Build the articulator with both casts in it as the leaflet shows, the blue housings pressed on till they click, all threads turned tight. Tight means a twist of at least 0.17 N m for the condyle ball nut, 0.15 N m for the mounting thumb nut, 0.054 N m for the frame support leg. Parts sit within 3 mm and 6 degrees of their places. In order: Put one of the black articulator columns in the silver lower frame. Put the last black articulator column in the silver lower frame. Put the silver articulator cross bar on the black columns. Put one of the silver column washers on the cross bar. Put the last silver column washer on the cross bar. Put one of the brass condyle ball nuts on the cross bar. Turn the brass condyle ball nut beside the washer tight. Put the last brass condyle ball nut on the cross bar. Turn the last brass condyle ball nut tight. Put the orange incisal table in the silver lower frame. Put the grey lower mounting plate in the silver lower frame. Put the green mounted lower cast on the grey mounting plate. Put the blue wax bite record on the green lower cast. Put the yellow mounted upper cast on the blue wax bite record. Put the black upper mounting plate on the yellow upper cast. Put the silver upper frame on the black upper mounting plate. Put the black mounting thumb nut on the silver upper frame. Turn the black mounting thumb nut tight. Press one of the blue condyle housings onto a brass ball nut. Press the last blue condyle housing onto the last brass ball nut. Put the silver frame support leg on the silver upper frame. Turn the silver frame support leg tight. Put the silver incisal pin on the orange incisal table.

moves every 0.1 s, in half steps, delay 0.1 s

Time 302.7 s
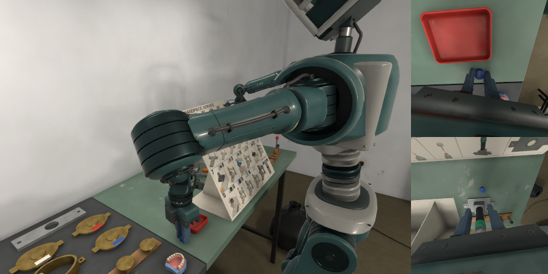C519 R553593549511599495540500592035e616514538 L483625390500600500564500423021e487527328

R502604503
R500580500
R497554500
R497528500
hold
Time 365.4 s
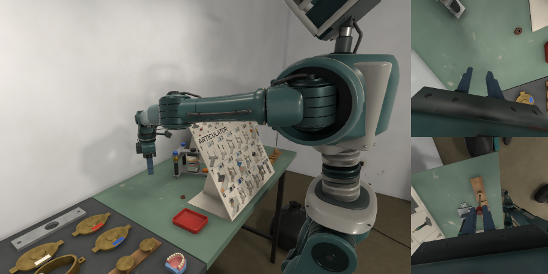C519 R599587547496600498582502443014e670525520 L445603458500600500530500405032e482530395

R489390493499496498500
R479390486499490498500
R460396478499480498500
R444406468500472500500
R429416459500466500500
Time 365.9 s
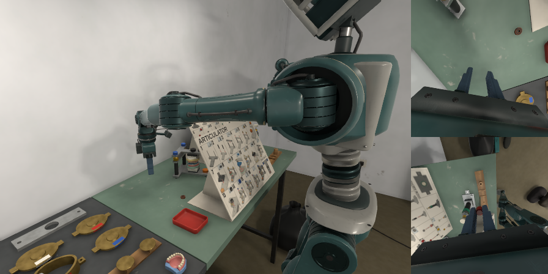C519 R593558543497600497588502453014e666522523 L445603458500600500530500405032e482530395

R421426455500462500500
R413436452502458499500e415440534
R410446449502456499500e412438527
R408452448500454500500e410440518
R404458446498452501500
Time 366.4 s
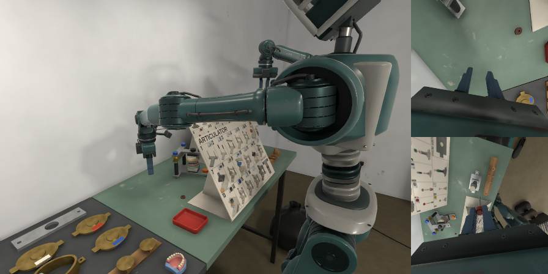C519 R569539530499600498600501491014e644508534 L445603458500600500530500405032e482530395

R404466446500454500500
R401472443502452499500
R400478442500452500500
R398484443500452503500
R398492443501450502500
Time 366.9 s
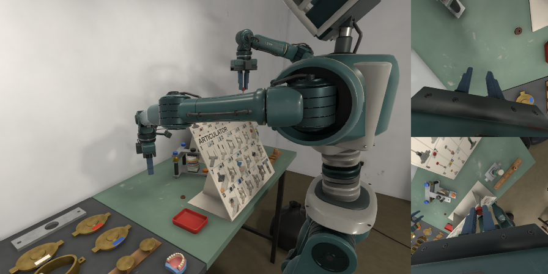C519 R539530513500600498591501541014e609494533 L445603458500600500530500405032e482530395

R398500443501450502500e395480464
R398510443501450502500
R400522445501450502500
R405538448501454502500
R414556453501458502500
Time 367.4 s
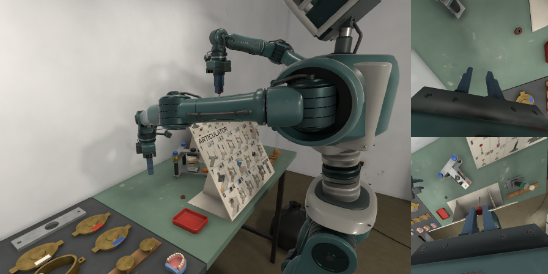C519 R513533499501600499565500576014e585492524 L445603458500600500530500405032e482530395

R434580465501468502500
R454600478500478503500
R475610492500488503500
R493606501
R501582504
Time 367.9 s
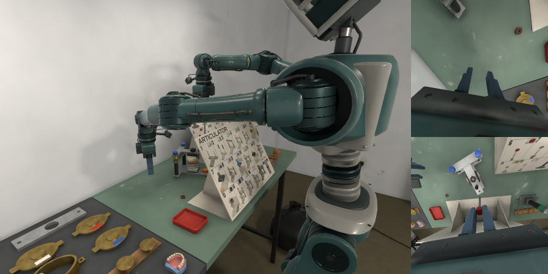C519 R500558492500600500546500589014e569503517 L445603458500600500530500405032e482530395

R502554503
R501528502
R500512500
R500504500
hold
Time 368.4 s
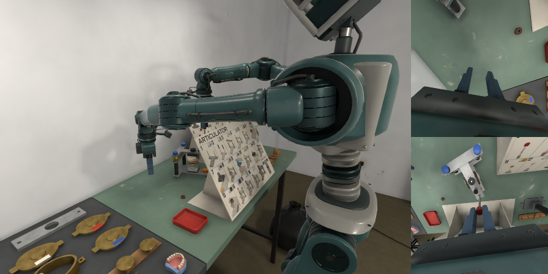C519 R500569492500600500547500588014e569509519 L445603458500600500530500405032e482530395

hold
R502512499497500500500
R502526499494500499500
R500526500
R500518500
R499516498
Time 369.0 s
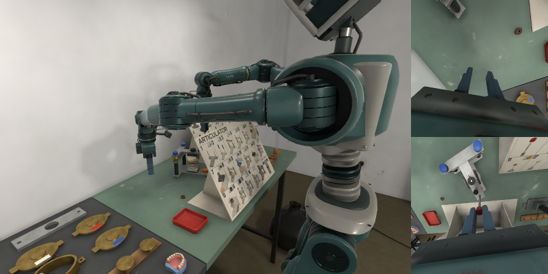C519 R500574492500600498547502588014e569512520 L445603458500600500530500405032e482530395

R500518500
R500512500
hold
hold
R500524500
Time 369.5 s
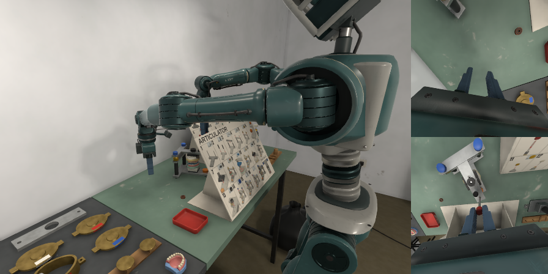C519 R500576492500600498547502588014e569513520 L445603458500600500530500405032e482530395

R500548500e496516498
R499558498
R497556500
R500558500498500501500
R500552500
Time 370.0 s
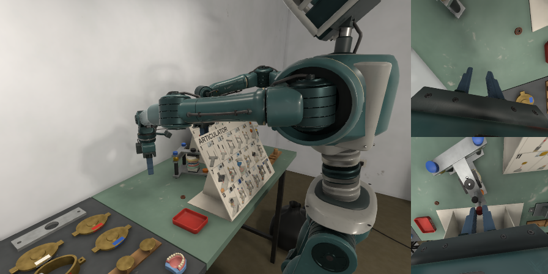C519 R500588492501600498547502588014e568518519 L445603458500600500530500405032e482530395

R498538501
R497520500
hold
R499504498
hold
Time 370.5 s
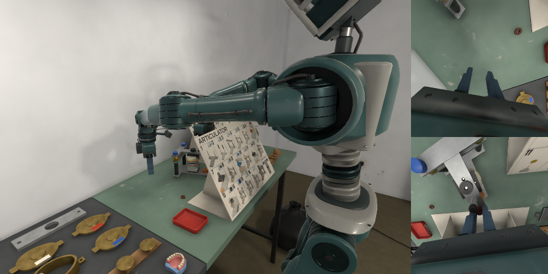C519 R500596492500600497547502588014e567523518 L445603458500600500530500405032e482530395

hold
R497502500
R497500500500500500511
hold
hold
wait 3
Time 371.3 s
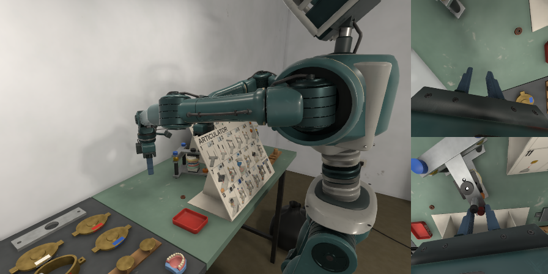C519 R500596492500600498547502588025e567523518 L445603458500600500530500405032e482530395

R500480500
R502458503500500500534
R511438517
R525430534
R539436556502500499500
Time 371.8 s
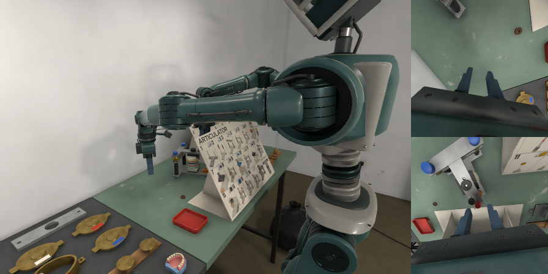C519 R501586494500600498547502588039e569518520 L445603458500600500530500405032e482530395

R549452574
R553478583502500499500
R552500579
R536514555503500500500
R521522529
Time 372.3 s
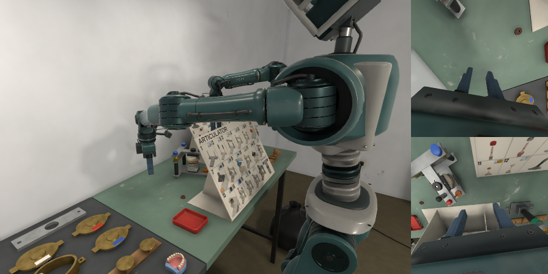C519 R515579515500600500547501588059e588514531 L445603458500600500530500405032e482530395

R510516513
R502508506
hold
R500502500
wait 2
R494486492500498500470
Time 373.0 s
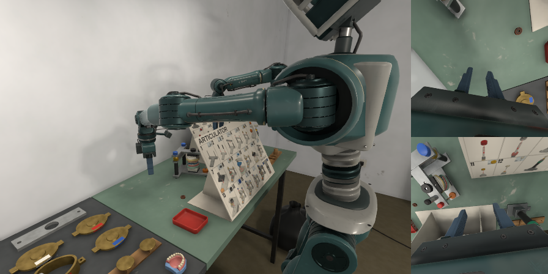C519 R517581516500600500547500588059e589515532 L445603458500600500530500405032e482530395

R485472478500494500500
R471470454500488500500e464480480
R456478432500484500500
R448498421500480500500
R450518422500478500500
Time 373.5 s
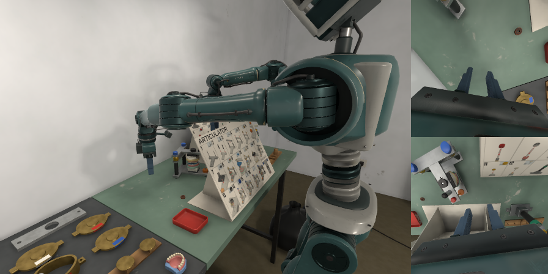C519 R510576507500600500539500592031e581512528 L445603458500600500530500405032e482530395

R459542436500482500500
R469558451500488500500
R484552474500494500500
R494538492
R500520500
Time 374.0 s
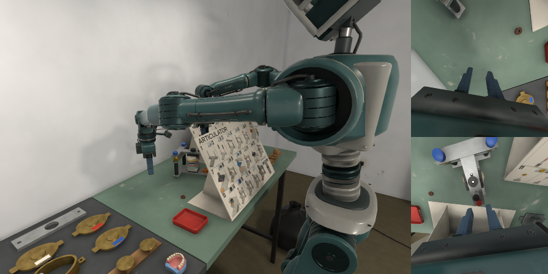C519 R500587492501600500526500597029e568518519 L445603458500600500530500405032e482530395

R500510500
hold
R500502500
hold
hold
R501512502
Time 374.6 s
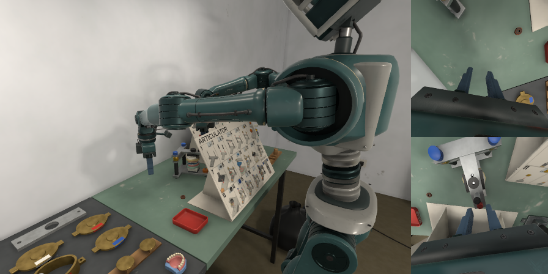C519 R500590492500600500526500597029e568519519 L445603458500600500530500405032e482530395

R501526502
R500532503
R498528501501500502500
R499518498
hold
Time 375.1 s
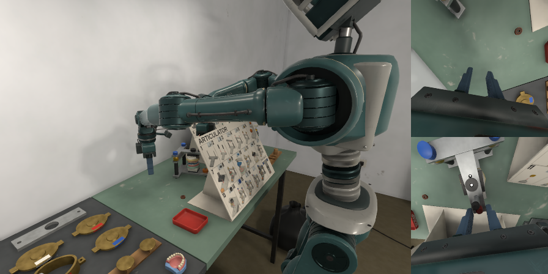C519 R500596492500600501526499597029e567522518 L445603458500600500530500405032e482530395

hold
R500500500500500500471
hold
hold
hold
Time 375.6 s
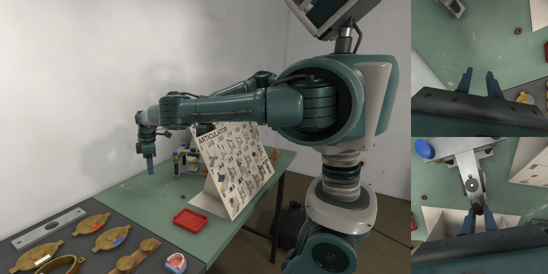C519 R500597492500600501526499597016e567523518 L445603458500600500530500405032e482530395

hold
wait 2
R500496500
R500494500
hold
hold
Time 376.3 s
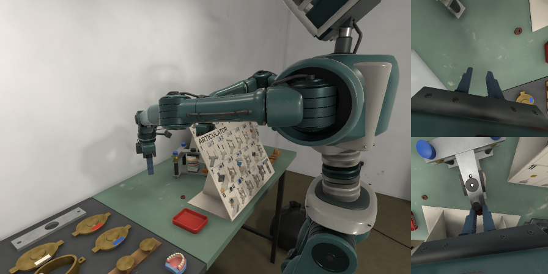C519 R500596492500600501526499597014e567522518 L445603458500600500530500405032e482530395

R500502500
R500506500
hold
R500502500
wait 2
R500500500500500500512
hold
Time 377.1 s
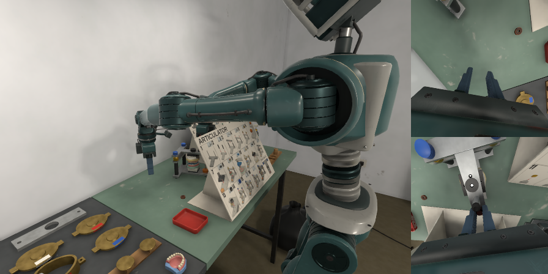C519 R500597492500600501526499597014e567523518 L445603458500600500530500405032e482530395

hold
hold
hold
hold
R500484500
R502466503500500500533
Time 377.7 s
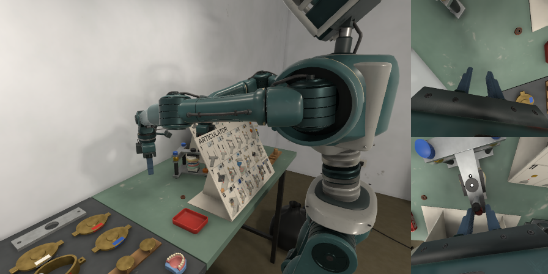C519 R500595492500600501526499597026e567522518 L445603458500600500530500405032e482530395

R511456517
R523456535
R539462556
R550470573499500498500
R551478577e565482540
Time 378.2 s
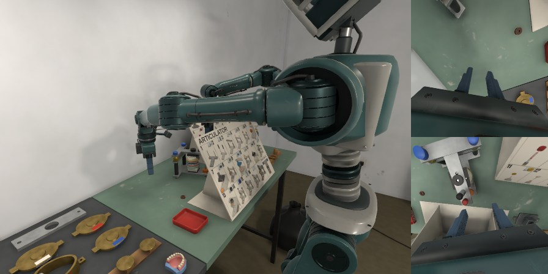C519 R508585504500600501526500597059e578516526 L445603458500600500530500405032e482530395

R549484571
R535490554
R522496534
R511496517
R506498508
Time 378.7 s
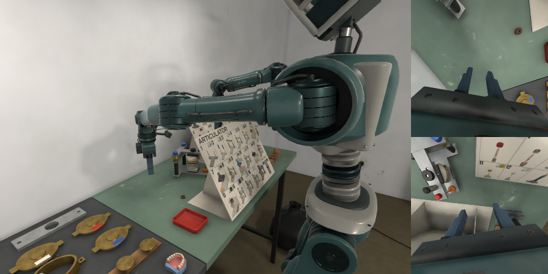C519 R517582516500600500526500597059e588515532 L445603458500600500530500405032e482530395

hold
hold
hold
hold
hold
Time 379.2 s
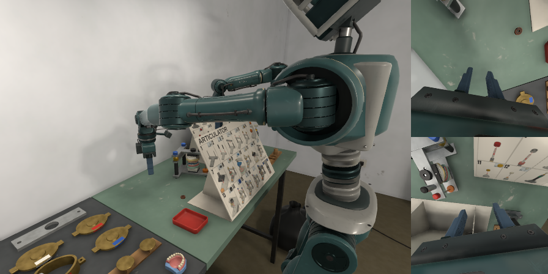C519 R517582516500600500526500597059e589514532 L445603458500600500530500405032e482530395

hold
hold
hold
hold
hold
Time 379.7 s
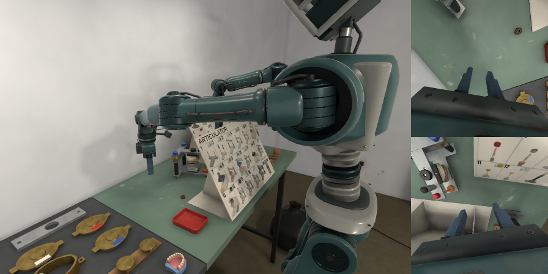C519 R517582516500600500526500597059e589514532 L445603458500600500530500405032e482530395

done
